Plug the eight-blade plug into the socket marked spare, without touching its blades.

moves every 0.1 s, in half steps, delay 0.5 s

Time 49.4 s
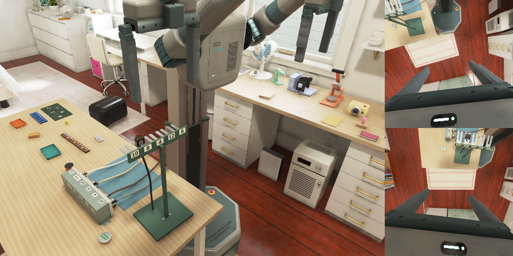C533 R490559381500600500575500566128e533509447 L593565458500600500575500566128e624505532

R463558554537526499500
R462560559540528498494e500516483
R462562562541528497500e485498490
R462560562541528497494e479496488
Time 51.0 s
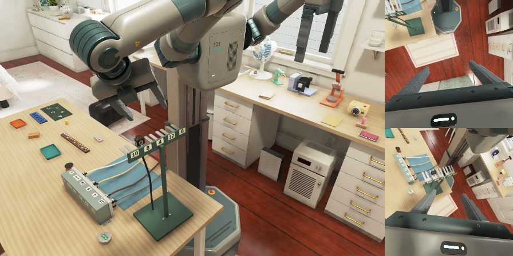C533 R473589411520576562594468509083e512518425 L593565457500600500575500566128e625505532

R467556552541528497500e452548464
R468554551541528497494e454556464
R466556549542528499500e457568463
R466556549540528498494
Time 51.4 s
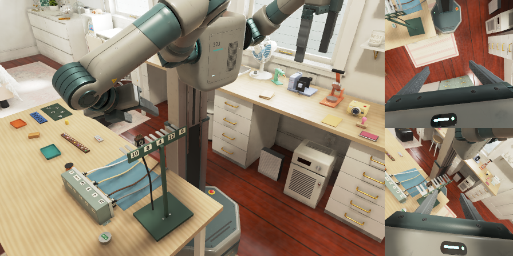C533 R468598420531560573594468486071e500525417 L593565458500600500575500566128e625505532

R466556549540528498500
R466556549541528497494
R465556547541530497500e444582476
R465556547540528498495e428570485
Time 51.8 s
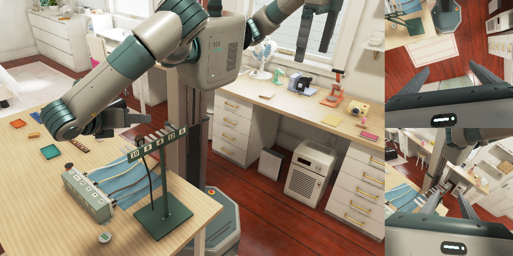C533 R463607429544542579589472465059e489536409 L593565458500600500575500566128e625505532

R466552542538526497500e417554494
R468548539534524499500e414540502
R474540531528520498500e428526506
R481532524520516499500e447514507
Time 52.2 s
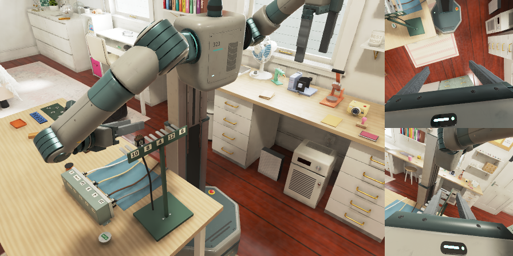C533 R458615437557523579582482445047e477552403 L593565458500600500575500566128e625505532

R488522514513510499500e475502505
R494512505507504500497
R494508501502502501497
R496504499500500500497
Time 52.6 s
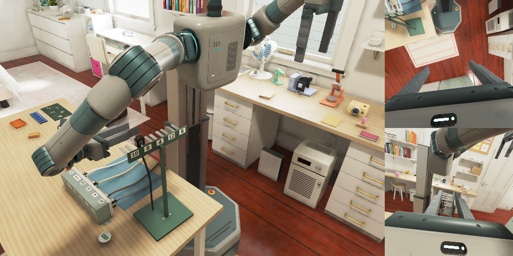C533 R453623444569506572573495431042e461562403 L593565458500600500575500566128e625505532

R496504499500500500497
R496504499500500500497
hold
hold
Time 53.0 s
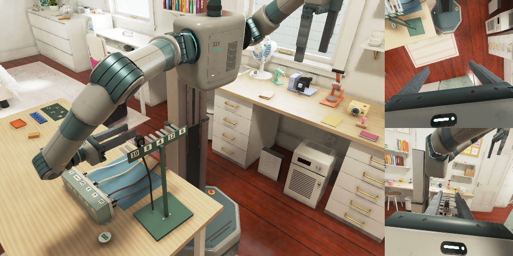C533 R452626446573500569569500427042e455565403 L593565458500600500575500566128e625505532

hold
hold
hold
R494504498
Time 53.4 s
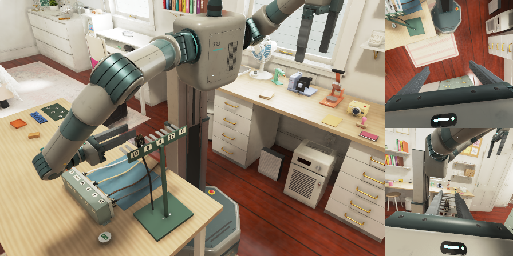C533 R452626446573500569569500427039e455565403 L593565458500600500575500566128e625505532

R492506497
hold
R494506498
R496506499
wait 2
R497506501
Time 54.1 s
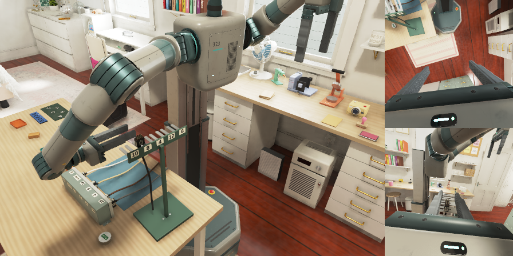C533 R451626446573500568568500427039e455565403 L593565458500600500575500566128e625505532

R504516505
R513528513e519494496
R524546521e521504495
R531558529e518510495
R530562528e519520494
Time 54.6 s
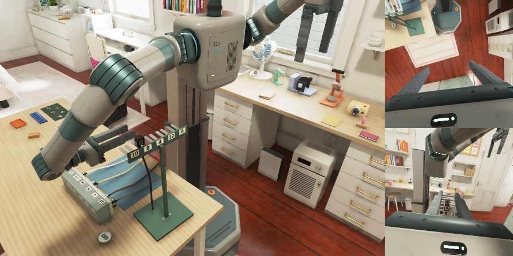C533 R451627446573500568568500427039e454565403 L593565458500600500575500566128e625505532

R525558524498502499500
R516546516
R508534510
R502522504
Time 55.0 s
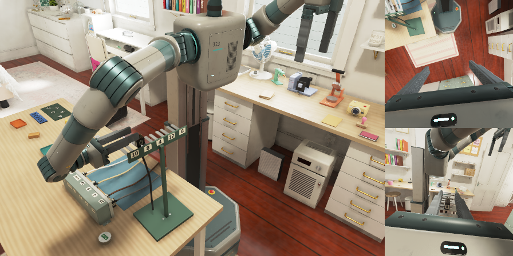C533 R455632449573500569569500427039e454568403 L593565458500600500575500566128e625505532

hold
hold
hold
hold
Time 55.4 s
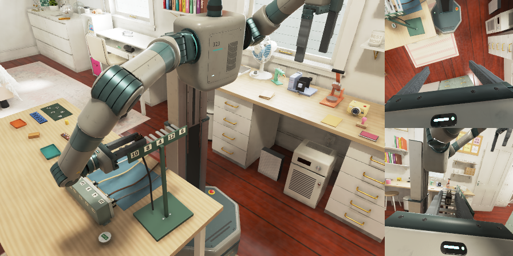C533 R458639452573500568568500427039e454572403 L593565458500600500575500566128e625505532

R496504499500500500461
hold
hold
hold
R497498501
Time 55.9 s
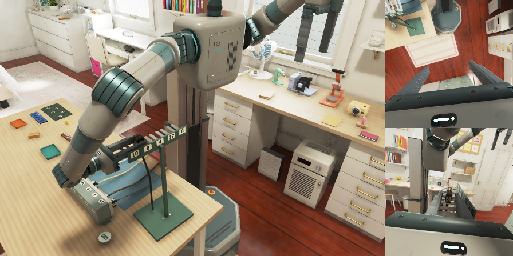C533 R459641453573500568568500427039e454573403 L593565458500600500575500566128e625505532

R494490501
R485482511499498497500
R471478528498494496500e507470500
R453480548494490491500e492470504
R438484562491484489500e487472505
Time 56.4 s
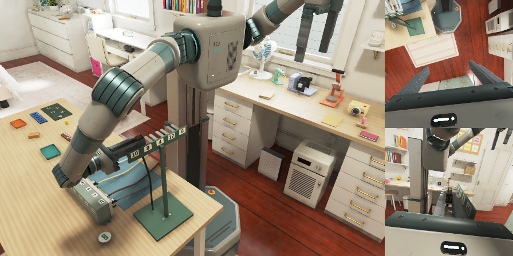C533 R459641453573500568568500427017e454573403 L593565458500600500575500566128e625505532

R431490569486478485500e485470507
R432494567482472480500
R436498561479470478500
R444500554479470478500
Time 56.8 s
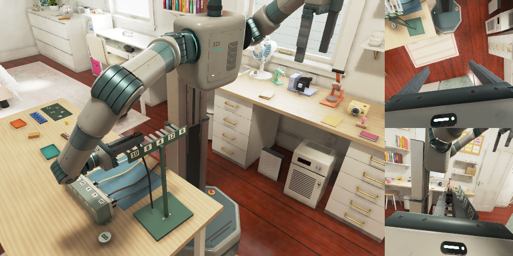C533 R456637456572500569569498428017e453571403 L593565458500600500575500566128e625504532

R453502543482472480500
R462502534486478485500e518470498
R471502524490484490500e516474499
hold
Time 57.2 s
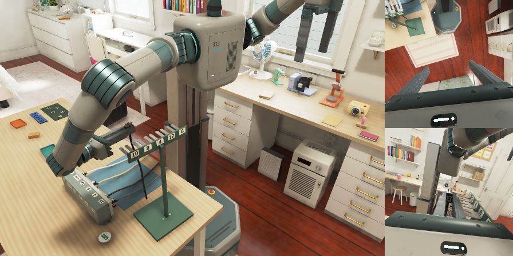C533 R445635467563500578577484438017e448568405 L593565458500600500575500566128e625505532

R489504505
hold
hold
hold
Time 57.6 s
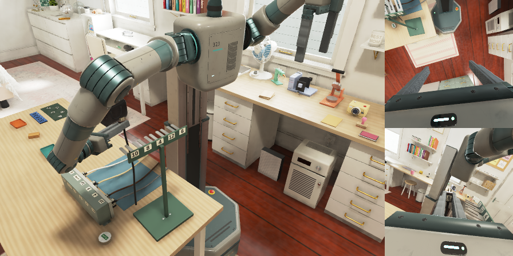C533 R439635473552503585582472451017e448566405 L593565458500600500575500566128e625505532

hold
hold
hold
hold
